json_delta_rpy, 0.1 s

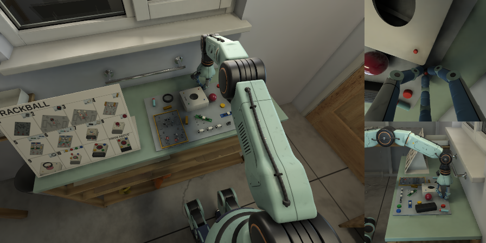R 649 -125 27, -1 0 -100, 99 -11 -1, 12, tips 0 -13 147, 12 7 146, -12 7 147. Base. Head -17 57. Camera 46 189 698, 52 -16 -84, -30 -95 0

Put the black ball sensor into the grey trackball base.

{"arm": {"position": {"x": -3.5, "y": 5.4, "z": 16.9}, "rotation": {"roll": 0.0, "pitch": 0.0, "yaw": 3.0}, "grip": 0.00}}
